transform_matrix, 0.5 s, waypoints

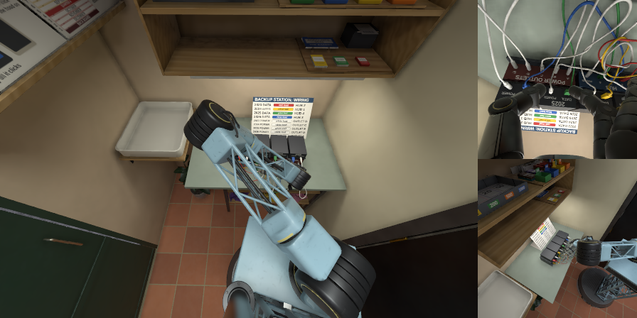R 586 116 129, 65 17 -74, -30 95 -4, 43, tips 0 -34 176, 30 124 157, 0 32 178, -30 124 157. Base. Camera 8 224 1000, 53 16 -83, 28 -96 0
matrix: -0.700 -0.299 0.648 0.586 -0.247 0.953 0.173 0.116 -0.670 -0.039 -0.742 0.129; gripper: 0.043; thumb: 0.000 -0.034 0.176; index: 0.030 0.124 0.157; middle: 0.000 0.032 0.178; ring: -0.030 0.124 0.157
base: 0.000 0.000 0.000

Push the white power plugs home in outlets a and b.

matrix: -0.881 -0.286 0.378 0.567 -0.289 0.956 0.048 0.115 -0.375 -0.067 -0.925 0.172; gripper: 0.045; thumb: 0.000 -0.035 0.175; index: 0.030 0.125 0.157; middle: 0.000 0.033 0.178
